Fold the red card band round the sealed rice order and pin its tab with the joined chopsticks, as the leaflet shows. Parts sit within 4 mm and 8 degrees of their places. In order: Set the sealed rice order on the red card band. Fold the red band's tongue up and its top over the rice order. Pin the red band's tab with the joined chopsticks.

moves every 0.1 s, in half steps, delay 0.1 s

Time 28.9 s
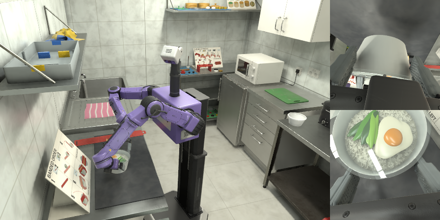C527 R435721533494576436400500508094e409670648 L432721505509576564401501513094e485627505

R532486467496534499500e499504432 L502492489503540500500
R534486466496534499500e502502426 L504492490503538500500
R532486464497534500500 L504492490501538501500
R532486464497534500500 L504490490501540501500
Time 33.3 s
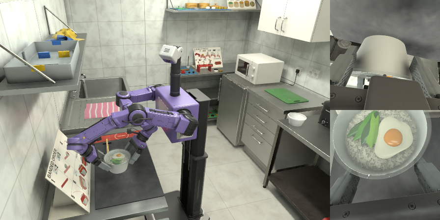C527 R448716520443577471454500589094e431662604 L423716508559576527459500591094e465642513

B499500490
B499500488
B499500486
B499500484
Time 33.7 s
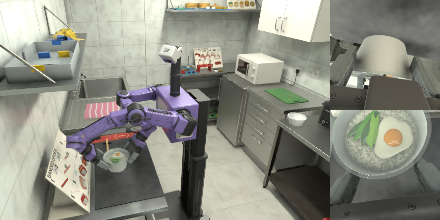C527 R446716523442577472457500590094e432662607 L420716511560576525462500592094e463642515

B499500483
B499500482
B499500482
B499500482
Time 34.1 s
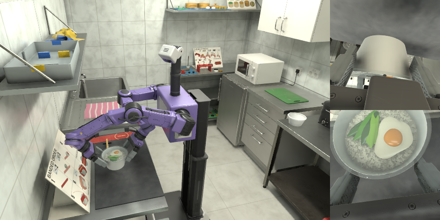C527 R443716527441577475461500592094e433662612 L416716517561576522467500594094e459642519

B499500483
B499500484
B499500486
B499500488
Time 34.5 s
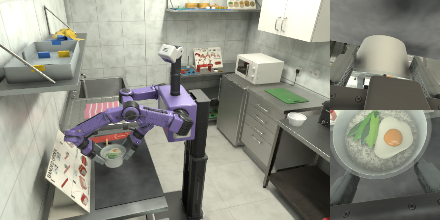C527 R440716531440577478465500594094e434662616 L414716522562576519471500596094e457642521

B499500490
B499500493
B500500496
hold
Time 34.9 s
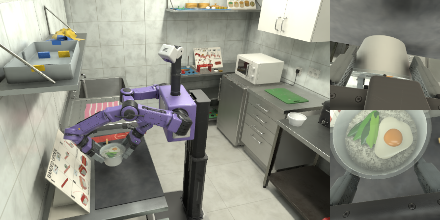C527 R439716533439577479468500595094e435662619 L412716525563576517473500596094e455642524

B500500498
B499500496
B499500492
B499500489
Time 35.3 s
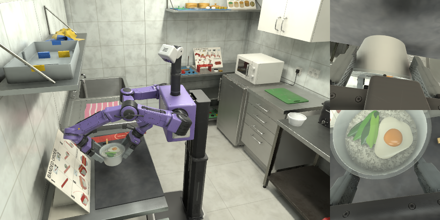C527 R438716534439577480469500595094e436662620 L412716526563576517474500597094e455642525

B500500487
B499500486
B499500484
B499500483
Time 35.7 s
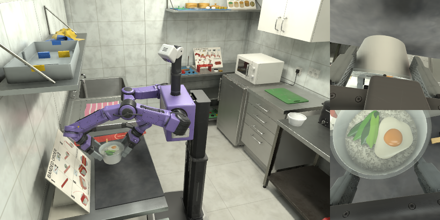C527 R436716538438577482472500596094e437662623 L409716531563576514478500598094e452642528

B499500482
B499500482
B499500482
B499500483
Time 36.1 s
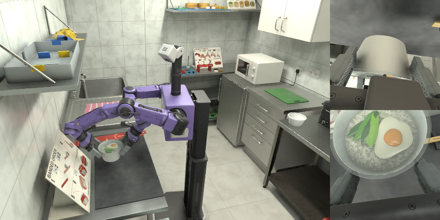C527 R434716542437577485477500597094e438662627 L407716536564576511482500598094e450642531

B499500484
B499500486
B499500488
B499500491
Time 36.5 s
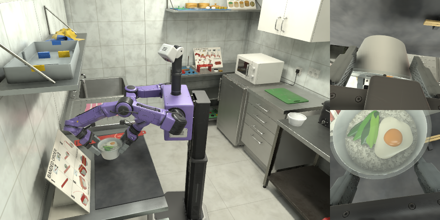C527 R432716546437577488481500598094e441662632 L405716542564576508487500599094e447642535

B499500494
B500500497
B500500498
B500500497
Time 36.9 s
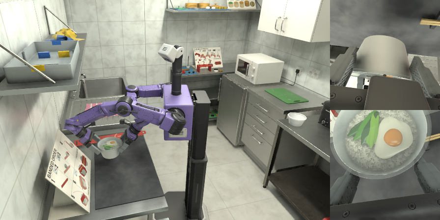C527 R432716548437577489483500598094e441662633 L404716544564576508488500599094e446642536

B500500495
B500500492
B499500490
B499500487
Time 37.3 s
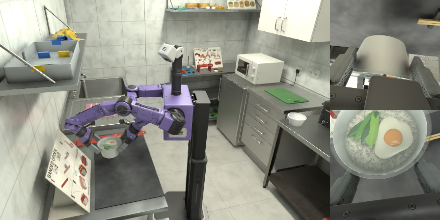C527 R431716550437577490484500599094e442662635 L403716546565576506490500600094e445642538

B499500485
B499500483
B499500483
B499500482
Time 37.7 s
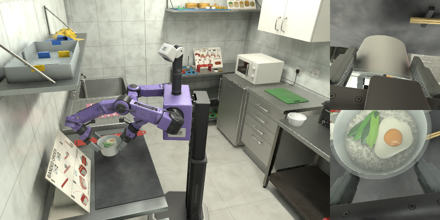C527 R430716554436577493489500599094e445662639 L402716552565576503495500600094e443642542

B499500482
B498500482
B499500483
B499500485
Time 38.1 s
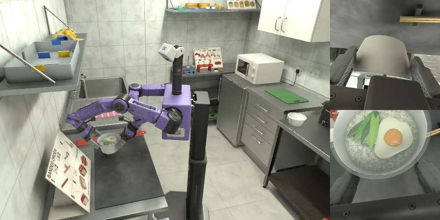C527 R428716559436577496493500600094e447662642 L400716557565576501499500600094e442642545

B499500487
B499500489
B499500491
B500500494
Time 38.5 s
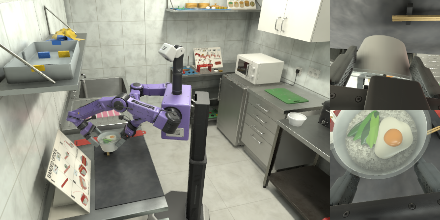C527 R427716563436577498497500600094e449662646 L399716563565576498503500600094e440642549

B500500497
B500500498
B500500497
B500500495
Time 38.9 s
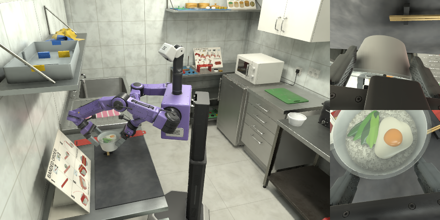C527 R427716563436577499498500600094e450662646 L399716564565576497504500600094e440642550

B499500492
B499500489
B499500486
B499500485
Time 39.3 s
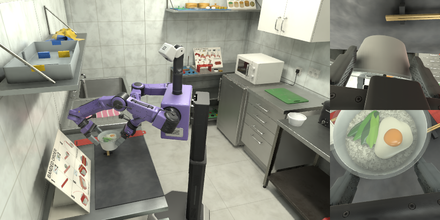C527 R427716566436577500500500600094e451662648 L399716567565576496506500600094e439642551

B499500484
B499500483
B499500482
B499500482
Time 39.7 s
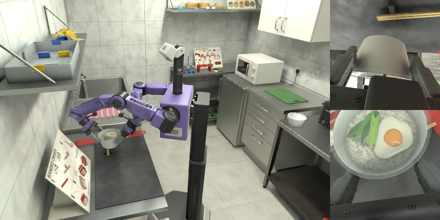C527 R426716571436577504506500600094e455662652 L398716574564576493511500599094e437642557

B499500482
B499500483
B499500485
B499500487
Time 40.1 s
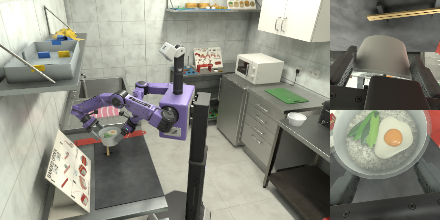C527 R425716576436577507510500599094e458662656 L397716580564576489516500599094e436642561

B499500489
B499500491
B499500494
hold
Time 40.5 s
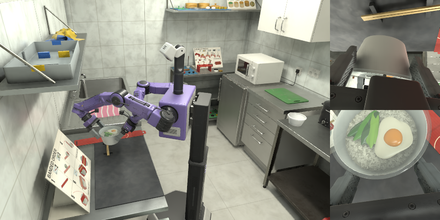C527 R425716579436577508513500599094e460662658 L397716583564576488519500598094e436642564

B500500499
B500500497
B500500494
B500500491
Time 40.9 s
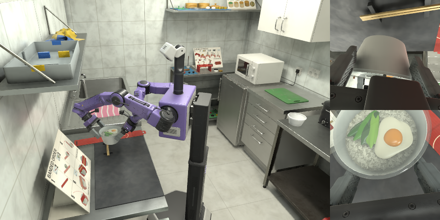C527 R425716580436577509514500599094e460662658 L397716584564576487519500598094e435642564

B500500489
B499500487
B499500485
B499500483
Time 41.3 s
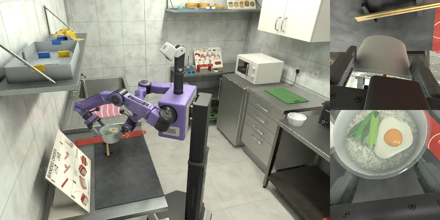C527 R425716583437577511517500599094e462662660 L397716589563576485522500597094e435642567

B499500482
B498500482
B498500482
B499500482
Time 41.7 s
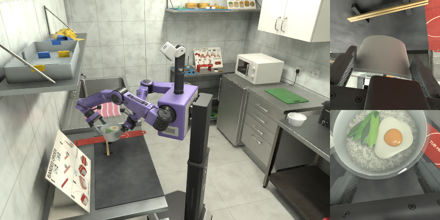C527 R425716589437577514522500598094e467662664 L398716596562576482528500596094e434642573

B499500483
B499500485
B499500488
B500500490
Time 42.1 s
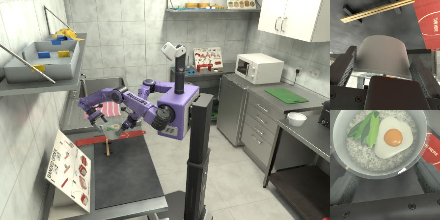C527 R425716593438577517526500597094e470662666 L398716601562576479531500595094e433642576

B500500492
B500500494
hold
B499500498
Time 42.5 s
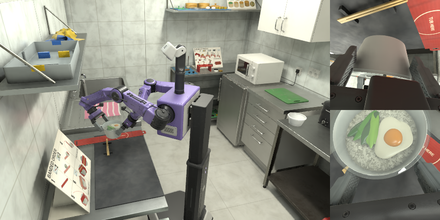C527 R425716595438577518528500596094e471662668 L398716604561576478533500594094e433642579

B499500497
B499500494
B500500491
B500500488
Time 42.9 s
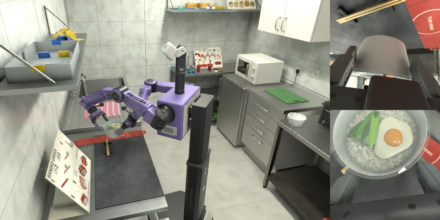C527 R425716597439577519529500596094e473662668 L399716606561576477535500594094e433642580

B499500486
B499500484
B499500483
B499500482
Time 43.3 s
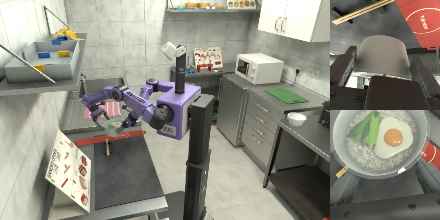C527 R426716601439577522534500594094e476662671 L400716612560576475539500592094e433642584

B498500482
B499500482
B499500483
B499500484
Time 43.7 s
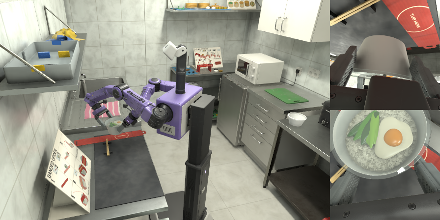C527 R427716607441577525538500592094e481662674 L401716618558576472543500590094e433642589

B499500486
B499500488
B499500490
B499500492
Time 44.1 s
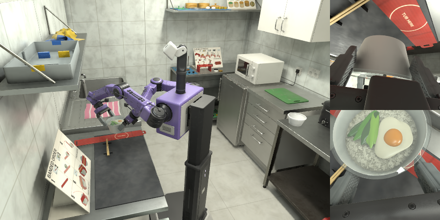C527 R428716610442577527541500591094e483662675 L402716622557576470546500589094e433642592

hold
B500500498
B500500497
B500500494
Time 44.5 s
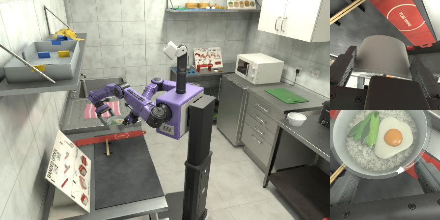C527 R428716611442577527542500591094e485662676 L403716624557576469548500588094e433642594

B500500490
B499500487
B499500485
B499500484
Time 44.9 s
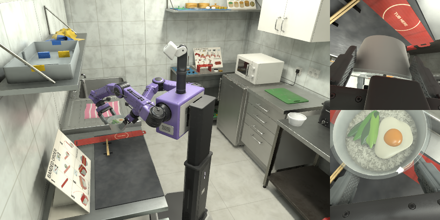C527 R429716614443577529545500589094e487662677 L404716628556576467550500587094e433642596

B499500483
B499500484
B499500486
B499500489
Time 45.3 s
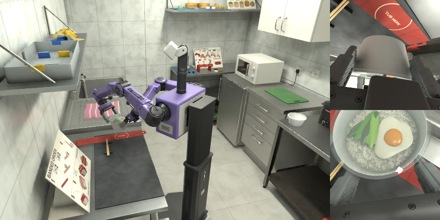C527 R430716619444577532549500587094e492662679 L406716634554576465554500584094e434642601

B499500492
hold
hold
hold
